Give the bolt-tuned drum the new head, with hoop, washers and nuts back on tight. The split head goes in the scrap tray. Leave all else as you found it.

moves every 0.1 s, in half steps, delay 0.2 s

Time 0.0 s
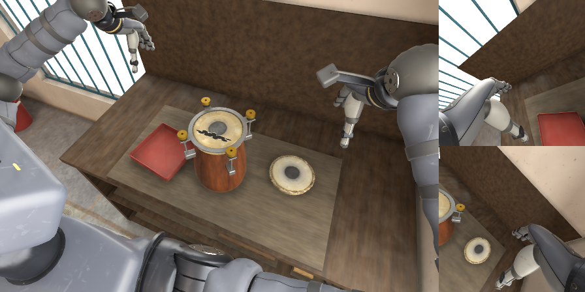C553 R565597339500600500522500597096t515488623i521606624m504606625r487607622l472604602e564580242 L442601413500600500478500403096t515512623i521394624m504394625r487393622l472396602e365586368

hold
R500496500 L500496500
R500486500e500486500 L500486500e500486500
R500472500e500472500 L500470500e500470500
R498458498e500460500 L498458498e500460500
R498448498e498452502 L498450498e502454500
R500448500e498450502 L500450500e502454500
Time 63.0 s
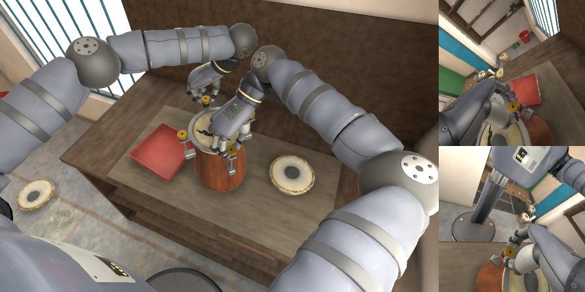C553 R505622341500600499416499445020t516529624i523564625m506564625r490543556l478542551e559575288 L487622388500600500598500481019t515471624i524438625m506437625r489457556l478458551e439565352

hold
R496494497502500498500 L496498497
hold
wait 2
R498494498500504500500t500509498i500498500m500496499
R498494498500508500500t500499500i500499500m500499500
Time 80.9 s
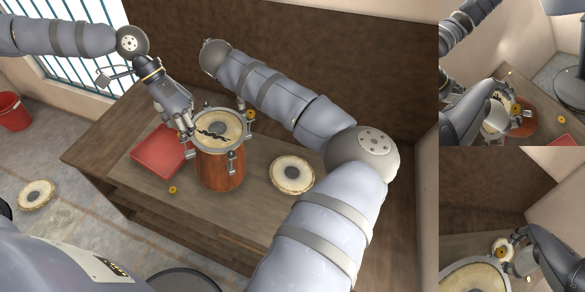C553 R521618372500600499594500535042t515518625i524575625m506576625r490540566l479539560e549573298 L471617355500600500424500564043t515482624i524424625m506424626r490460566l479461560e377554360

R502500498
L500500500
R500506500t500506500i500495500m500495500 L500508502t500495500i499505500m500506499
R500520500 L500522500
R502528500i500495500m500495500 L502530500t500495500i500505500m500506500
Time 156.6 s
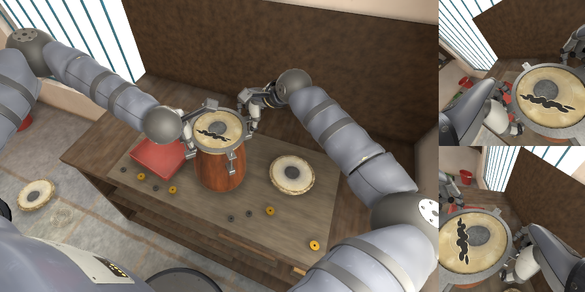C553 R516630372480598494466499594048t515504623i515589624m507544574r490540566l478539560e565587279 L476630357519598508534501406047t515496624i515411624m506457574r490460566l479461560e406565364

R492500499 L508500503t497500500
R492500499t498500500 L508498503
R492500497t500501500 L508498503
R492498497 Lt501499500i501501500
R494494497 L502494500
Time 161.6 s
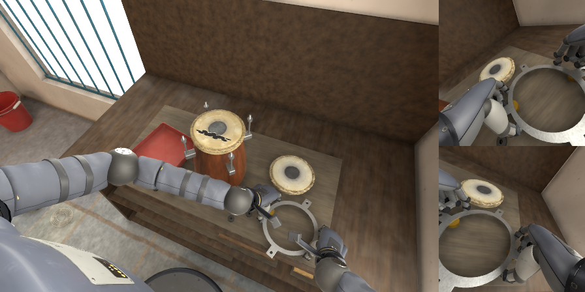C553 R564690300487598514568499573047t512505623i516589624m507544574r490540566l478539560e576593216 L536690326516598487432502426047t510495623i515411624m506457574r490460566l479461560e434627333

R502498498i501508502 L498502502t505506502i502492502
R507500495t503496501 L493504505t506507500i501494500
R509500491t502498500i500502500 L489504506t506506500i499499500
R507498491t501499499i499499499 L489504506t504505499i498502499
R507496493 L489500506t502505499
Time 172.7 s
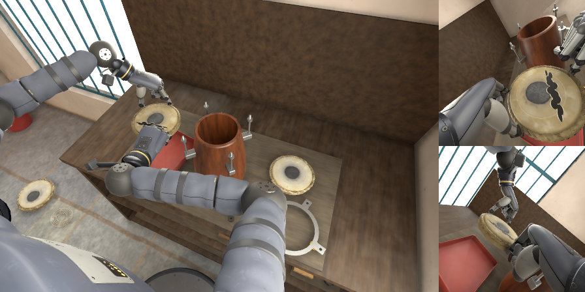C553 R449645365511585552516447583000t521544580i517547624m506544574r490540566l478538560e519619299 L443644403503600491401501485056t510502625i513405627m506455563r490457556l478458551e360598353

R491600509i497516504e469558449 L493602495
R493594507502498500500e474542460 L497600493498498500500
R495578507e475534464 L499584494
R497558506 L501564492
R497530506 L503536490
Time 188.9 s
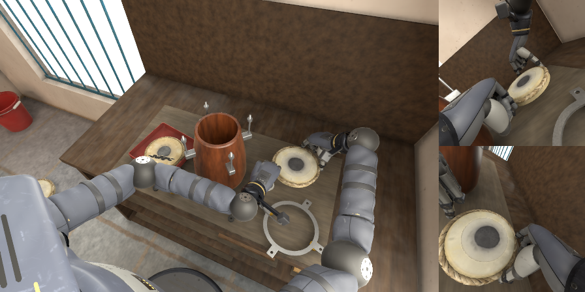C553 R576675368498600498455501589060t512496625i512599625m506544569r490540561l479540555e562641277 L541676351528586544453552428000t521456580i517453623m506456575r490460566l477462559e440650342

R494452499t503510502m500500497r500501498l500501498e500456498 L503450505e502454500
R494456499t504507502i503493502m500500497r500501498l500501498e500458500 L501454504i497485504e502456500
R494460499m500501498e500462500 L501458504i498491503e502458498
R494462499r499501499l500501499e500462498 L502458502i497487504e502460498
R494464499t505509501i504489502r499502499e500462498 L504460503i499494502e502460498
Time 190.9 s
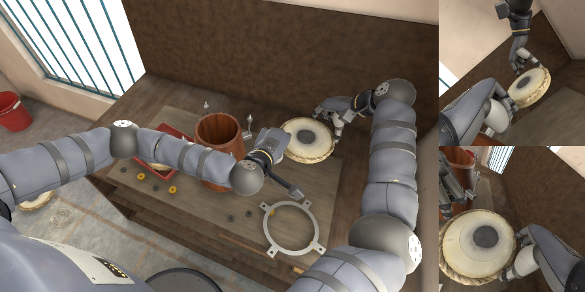C553 R575638368498600498455501589057t512499625i513595626m506545563r490543556l478542551e562602277 L541638351528585544453552428000t521456580i519461621m506456575r490460566l477462559e440611342

R492492499 L496490501
R482470497500504502500 L485468506500504500500
R470448495500510502500 L470446512500510500500i499493503
R456430495500514502500t505509501 L453428515502514500500i499494503e450468547
R442424495500516502500 L438422519502516500500e437462553
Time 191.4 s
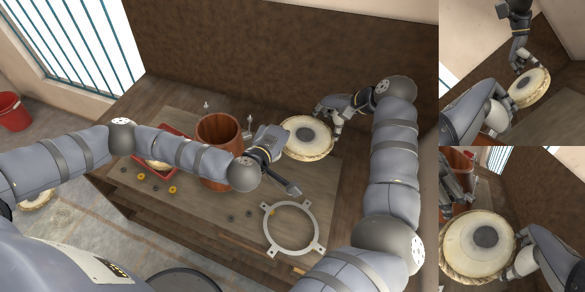C553 R573634368497600498457501590056t512499625i513595626m506545563r490543556l478542551e563601276 L539634351529586543452552429000t521456580i519460621m506456575r490460566l477462559e438611343

R430428495500516502500 L426426519500516500500e423468551
R422442496500516502500 L418438520498516500500e412476545
R411456497500516502500 L412452521500516502500i499493502e401476541
R405470498500516502500 L406468522500518502500i498493502e390478534
R399484497500516502500 L400480521500518500500i498492503e377484524
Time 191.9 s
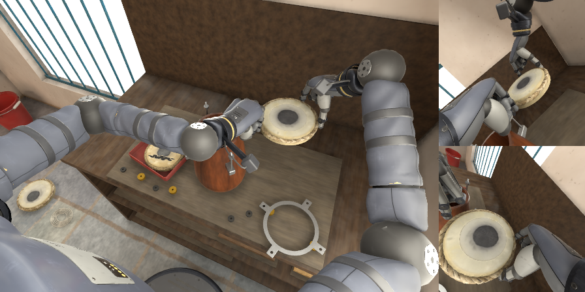C553 R558617367496600499471500596055t513500625i513595626m506545563r490543556l478542551e565600273 L521617355534586539442552437000t521456580i519459622m506456575r490460566l477462559e420603356

R397494498500516502500 L398492521500516500500e371486513
R395504498500516502500 L398502521500516502500i498493503
R395512496500516502500 L400510521500518502500
R395518496500516502500t502508501 L402518521500518502500i499494502
R401520497499514504500 L406520520498516502500
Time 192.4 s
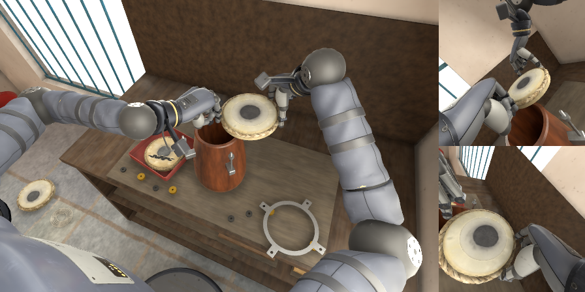C553 R533615366495600499486500599055t513500625i513594626m506545563r490543556l478542551e563603275 L494614361538586533432551447000t521456580i519459621m506456575r490460566l477462559e388599361

R417520497500512502500 L423518516498514500500i499494503e390470465
R440516497500510502500 L446514510500510500500e423474472
R468508497 L475506504500506500500i499495503e462488484
L496502499i499495502
hold
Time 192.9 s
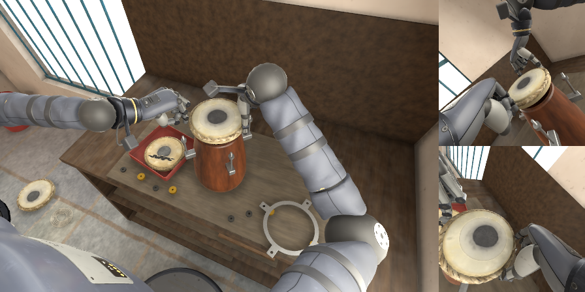C553 R513620366494600500498500600054t513501625i513594626m506545563r490543556l478542551e556608281 L474619365541586528426550455000t521456580i519460621m506456575r490460566l477462559e357593353

R496500501
R494504501 L500504500
R496516497500498502500 L502514498500500502500
R501528496 L505524495499500504500
R501530496 L507526495
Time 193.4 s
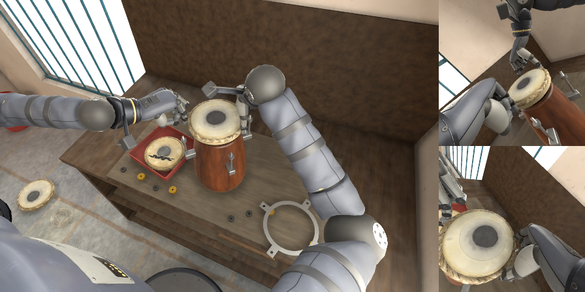C553 R513621366493600499498500600054t513501625i513594626m506545563r490543556l478542551e556609281 L474619365542587528426550455000t521456580i519461620m506456575r490460566l477462559e356593352

R498526498500500502500 L505526497
R496522499 L502524498i499495503
R496522499 L500522500
R496522499 L502522498i499495502
R496518499 L504520499i499495502
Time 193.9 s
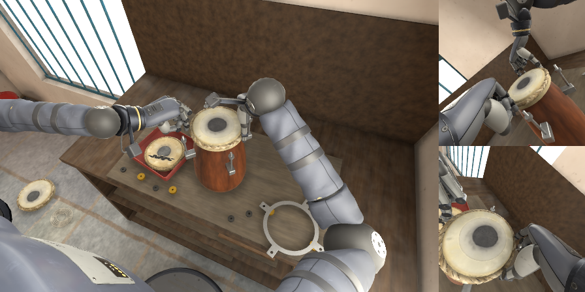C553 R513628365492600499498501600053t513501626i513593627m506545563r490543556l478542551e556612278 L475626364540587527425548455000t521456580i519461621m506456575r490460566l477462559e357597352

R498510500 Li499494502
hold
Li498493503
hold
Rt502504501i501496501 L500500500
R500500500t500501500i500499500 L494500499
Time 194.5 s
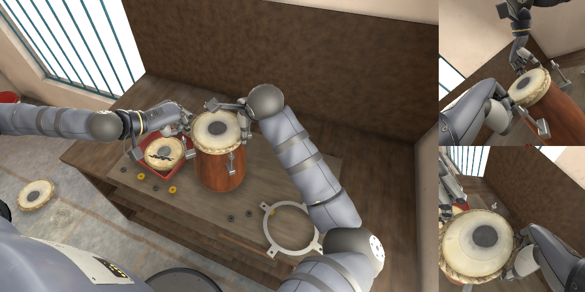C553 R513631365492600499498501600053t513502626i513593627m506545563r490543556l478542551e555614277 L475629364540587527425548455000t521456580i519461620m506456575r490460566l477462559e357599351

R504500501t500499500i500501500 L490500498
R510502502t500497500i500502500 L486500500i499497502
R512500500t500495500i500504500 L484500500i499498501
R512500500t501493499i501505499m500499504r500500503l501498502 L484500500i500499501
R510492500t502493499i502505499m500498507r500499504l501497503 L488492498i499497501
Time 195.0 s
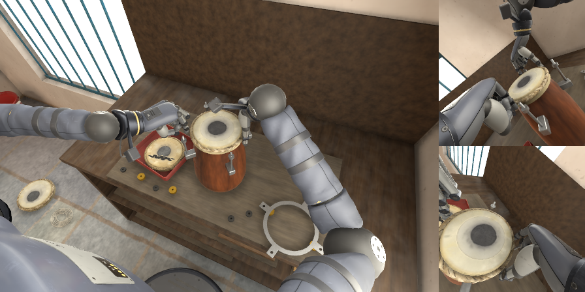C553 R515631365492600499497501600056t513499626i513596626m506545563r490543556l478542551e556614277 L473629364540587527425549455000t521456580i518455623m506456575r490460566l477462559e355598350

R506470499t502494499i502506499m500498507r501497504l500498505 L492470499
R502452500i501504499m500499507r500498505 L493452505
R498456500m500500505r500499505l500500502 L483456516
R498472500l501500502 L476472523
R498486500t500499500i500501500r500500502 L483488516
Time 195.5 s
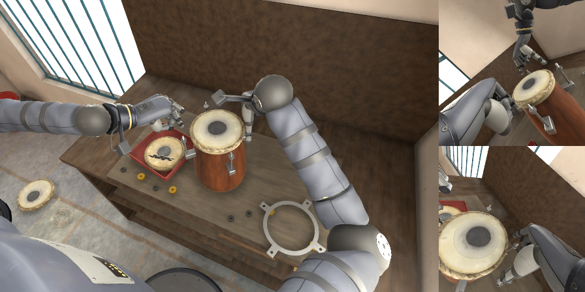C553 R516624365492600499497500600066t515491624i515602625m506543572r490540562l478539556e557611278 L470622364540587527425549455000t521456580i517454624m506456575r490460566l477462559e352594349

Ri500501500r500500502l501500502 L493496507
Rl500500502
hold
hold
hold
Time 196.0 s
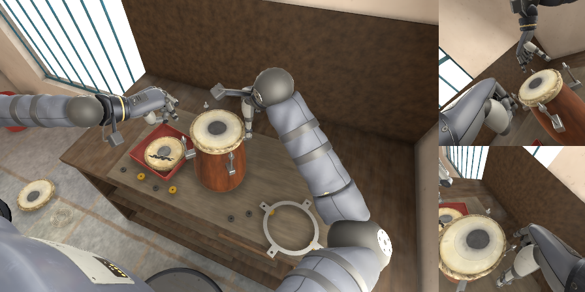C553 R516622365492600499497501600068t515490624i515603624m506543574r490540566l479539559e557610279 L467620367540587527425549455000t521456580i517454624m506456575r490460566l477462559e348591348

R500500500 Lt500500504i499494502
Lt499503521i498477505
Lt497522540i497457504l501500500
Lt495545538i498451498
Lt496549522i500463495
Lt497537504l501499500
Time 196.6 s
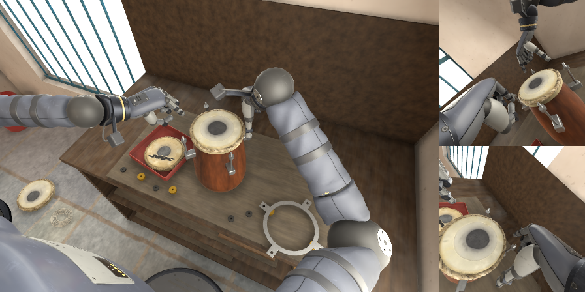C553 R516622365492600499497501600068t515490624i515603624m506543574r490540566l478539559e557610279 L467620367540587527425549455011t519466612i515423629m506456575r490460566l478462559e348591348

hold
hold
hold
R510484485500504500500t500507501i500493501 L516480490498498502500t500491501i500504500e516488517
R523470467500510500500t500513500i500486499 L533460481493498503500t501485501i500512501
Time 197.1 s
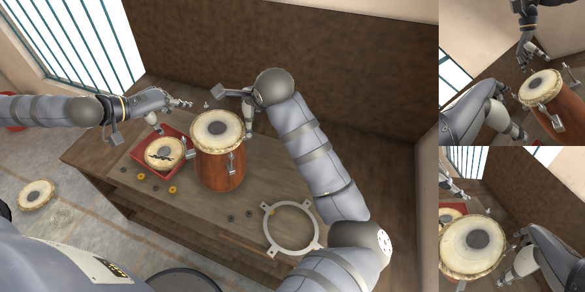C553 R516622365492600499497501600068t515490624i515603624m506543574r490540566l478539559e557610279 L467620367540587527425549455069t515512623i515398625m506456575r490460566l479461559e348591348

R543464444502516502500i500489500 L562448465489496504500t501486500i500510500
R556472426502520502500t500504501i500496501r500500499 L585452450487496506500t500494500
R561498418502520502500t500501500i500499500r500501500 L600466440487496506500t500497499i500499499
R561524418502520502500t497502499i500498499e540508399 L604488439487494506500t500496500i499500500e649500543
R556548424502522502500 L606508439487494506500t500492500i500505501m500500498r500500498l500500499e652506527
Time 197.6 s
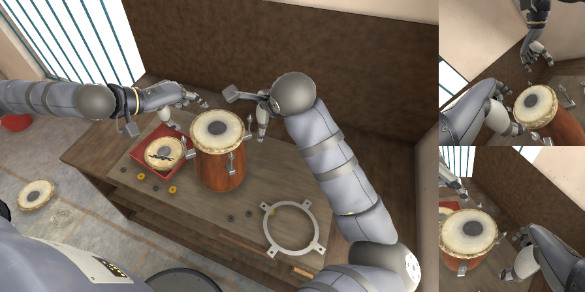C553 R525615352491600502510499600051t515501625i515592626m506543574r490540566l478539559e563608270 L481610359537591521425542449049t516497624i515410626m506456575r490460566l479461559e364589357

R552562427502522502500t498502499 L604522439487494506500t499499501i500502500m500500499r500500499l500501500e646516510
R547574432502520502500r500499500 L598540440487494506500t500497501i501505500m500500499r500500499l500500499e634526494
R546578438502520502500 L594554444487494506500t500494501i500507500m500500497r500500497l500500497e618530484
R542582440502522502500 L587570449487496504500t500503499i500498498m500500501r500500501l500500501e601538473
R539584441501522504500t501500500 L578582455487496504500e586544467
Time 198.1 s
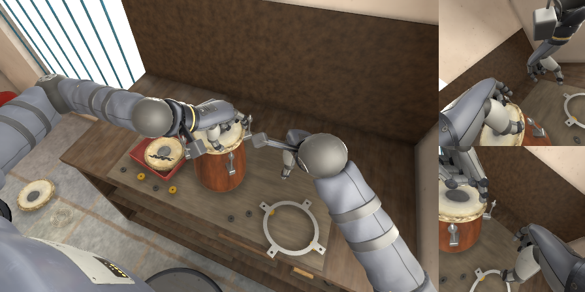C553 R540630333489599506529497596047t512505624i515589624m506543574r490540566l478539559e571612242 L508616343530595511426530440042t515492625i515414626m506456573r490460565l479461559e402592363

R539586443501520504500 L567592462487494506500l500500502e570548464
R541586446502520502500 L560600467487494506500e559552460
R541586446502522502500t501500500 L551608471487494506500t499501500e545554460
R539586445501522504500 L540614478487494506500e535554459
R539586443501522504500 L531618484489496506500e522554461
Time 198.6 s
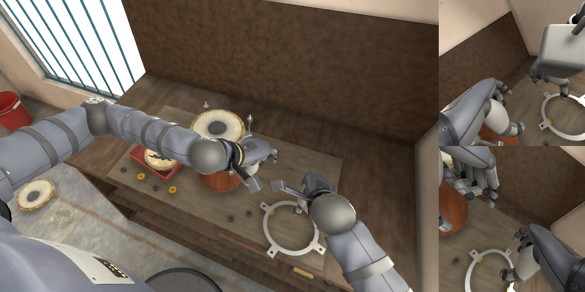C553 R551653318488599510547497588047t513505624i515589624m506543574r490540566l478539559e571609216 L527640332524597500427518434047t515495624i515411624m506456574r490460566l478461559e424603354

R543582444502520502500 L524618488489496506500e518552460
R541578442501520504500 L515618492487494506500e512550461
R541572444501520504500 L509612495489494506500e510544463
R533554455500516502500 L504590499491496505500e507532471
R523536467500510502500 L502560500493496503500e505522481
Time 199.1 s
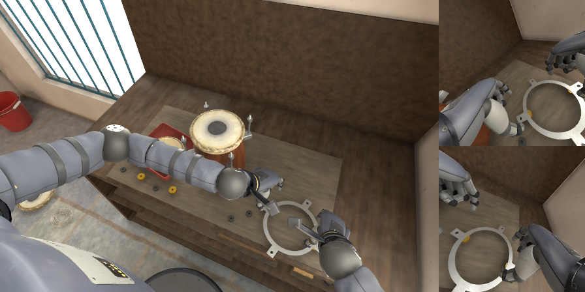C553 R562675303486598514563498577047t514505624i515589624m506543574r490540566l478539559e569603203 L534671328518598490430505429047t514496624i515411624m506456574r490460566l478461559e432617344

R513518484 L500530500
R503506494500502500500
hold
hold
R498518502 L497518504
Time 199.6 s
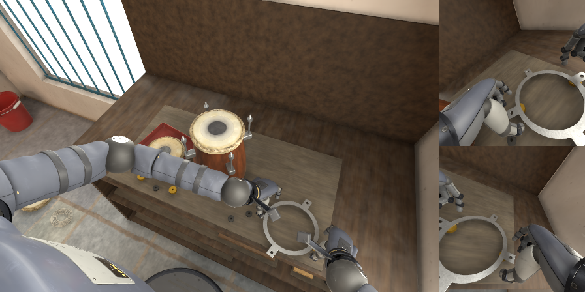C553 R566682298485598515568499573047t514505624i515589624m506543574r490540566l478539559e568602199 L535682327516598487431501427047t514496624i515411624m506456574r490460566l478461559e433622339

R497538504500498500500 L495536503
R499542504 L496540501500498500500
R500532502 L500532500
R498518502 L502520498
R493506503 L505506495
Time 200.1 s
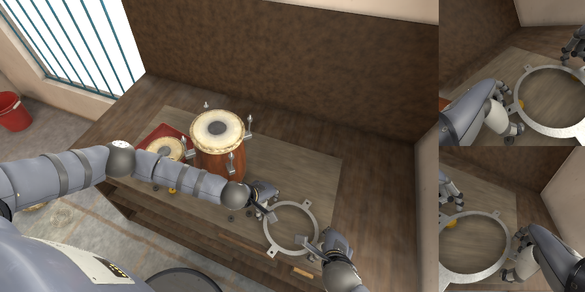C553 R566689298485598515568499574047t514505624i515589624m506543574r490540566l478539559e565607200 L534688328516598487432501427047t514496624i515411624m506456574r490460566l478461559e432625337

R493500507 L505498495
R493500507 L507498493
R493500507 L507500493e502510486
R493498507 L505500495e498516484
R493498505t501500500 L505500495
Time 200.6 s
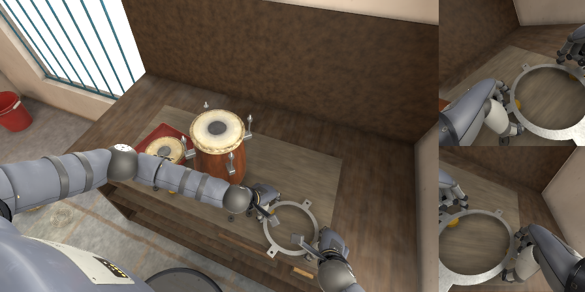C553 R565690299485598515568499574047t514505624i515589624m506543574r490540566l478539559e564610200 L536690326516598487432501427047t514496624i515411624m506456574r490460566l478461559e434626335

R493498505i501500500 L505498495t500500499
hold
R495494503 L503494494t501499500
R495480503i502499500 L503480494
R497468504 L503468496t503499501
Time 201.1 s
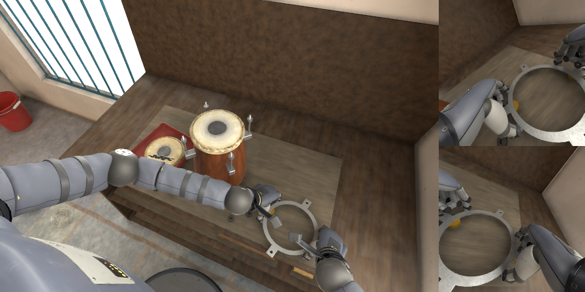C553 R564690300486598515568499573048t513504623i514590624m506543574r490540566l478539559e564612201 L536690326516598487432501426048t512496623i514410624m506456574r490460566l478461559e434628333

R498464502t502500499 L503464496
R496468501 L503466496t504499500
R496478501i502498501 L503476496i502501501
Rt502501500 Lt504498500
Li502502501
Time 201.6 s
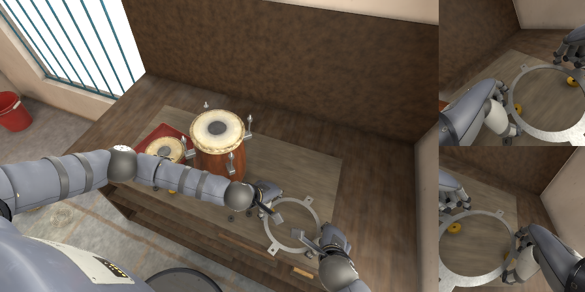C553 R564683300486598515568499573048t513504622i515590624m506543574r490540566l478539559e566607200 L536683326516598487432501426048t511496623i514410624m506456574r490460566l478461559e434626335

Lt505499500
R497494504t502501500i502497500 L503492494t504499500
R499470506500492500500 L499468492500496498500
R500440510500486500500 L496440489500488498500t502499500e504484511
R500416516502480500500t501501500i502497500 L494416489500482500500i501503500e510478514
R499402520502476500500 L490400488500478500500t501499500e517462521
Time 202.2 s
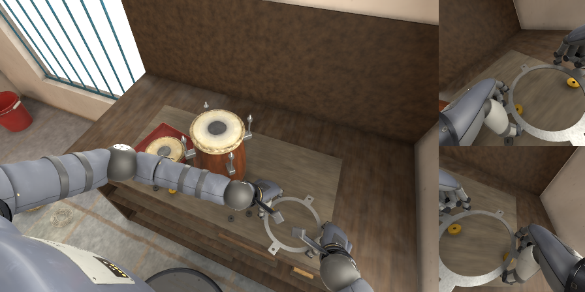C553 R564681300485598514567499574047t513505623i515590624m506543574r490540566l478539559e567604200 L536681326516598488433501425047t512495623i515410624m506456574r490460566l478461559e433626335

R497396522502474500500t500501501 L488394488500478500500t501499500e522450526
R494394523500474502500 L485394492500478500500t501499500i502503500e526436530
R490396527500476502500t500501501i502497501 L483396493498478500500t500499500e526430530
R487396530502474500500t500501500 L480396497498478500500e525414532
R483398534502474500500 L478398501500478500500e523400532
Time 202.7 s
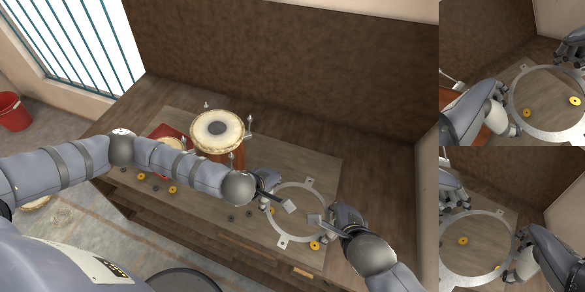C553 R565657305483598511551499586048t512504623i515590624m506543574r490540566l478539559e573585202 L532657324518598491449502414047t511495623i515411624m506456574r490460566l478461559e437615341

R478400539500474502500 L475400504500478500500e519386531
R473404542500474502500 L471402508500478500500e512382528
R469408546502474502500i503497500 L466406513500478500500e503382523
R462412551502474500500t501502500 L461412518500478502500t501498500e493378519
R455416558500474500500 L456416524500478502500
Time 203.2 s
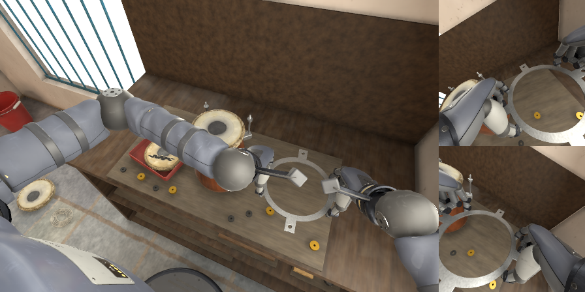C553 R561631314481598507532499595047t511504623i515589624m506543574r490540566l478539559e574588207 L526631326520598495469502405047t510496623i515411624m506456574r490460566l478461559e441590350

R448426563500474500500 L451424529500478500500e472396512
R443434568500476500500 L448434535500478500500e460392512
R436446571500476500500i502498501 L443444540500478500500e452408511
R432456573500476502500 L441456542498480500500e448438512
R430472576500474502500t502501501 L438470547500480500500i503503500e442442511
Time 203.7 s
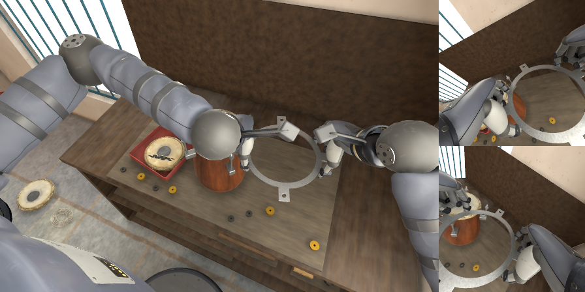C553 R551611328480598504512499599046t511505623i515589624m506543574r490540566l478539559e576601233 L513611333520598500489502401047t509495623i515410624m506456574r490460566l478461559e435562354

R427486580500476500500 L436484549500478500500e442456511
R427502580502476500500 L438498549500478500500e443482516
R427514578502476500500 L438512549500480500500e447504518
R428528576502476500500 L442528548500480500500e449512518
R430538572502476500500 L445538544500478500500i502503501
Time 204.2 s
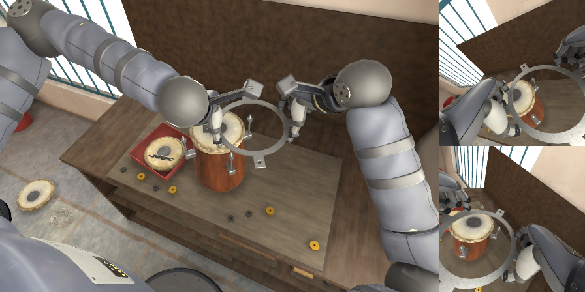C553 R534605348479598499492499600048t510504624i515589624m506543574r490540566l478539559e570603262 L497605345520598504510502400047t509495623i515411624m506456574r490460566l478461559e420550358

R435550567502476500500t502503500 L450550539500478500500
R440556562502476500500 L456556536500480500500
R450552549500480502500i502497500 L467552527500484500500
R460542534500486502500 L477540521502488500500
R477524517502492500500 L488522510502494500500t502499501
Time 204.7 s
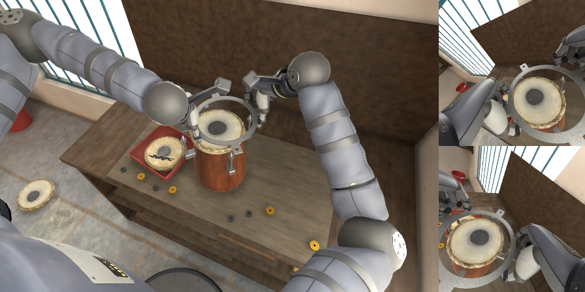C553 R518616367480598495472499596047t510504624i515589624m506543574r490540566l478539559e559606279 L482616356519598507529501404047t509495623i515410624m506456574r490460566l478461559e409557362

R487508504t502503500i502498500 L498506502500498500500
hold
Lt502497500
hold
R494506499498496500500 L504502503
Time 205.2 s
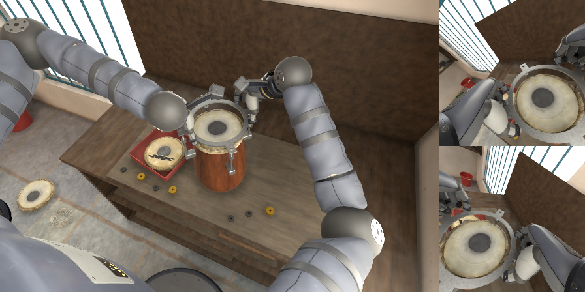C553 R514622371480598494466499594047t510504623i515589624m506543574r490540566l478539559e555608283 L478622358518598508535502406047t509496624i515411624m506456574r490460566l478461559e407560363

R494516499496496499500t502503500 L502512500496500499500
R492522499496496501500 L502518500494498499500t502497500
R492520499496498501500 L504518501
R494516499498498500500 L504516503
R494516499 L504514501500502498500t502496501
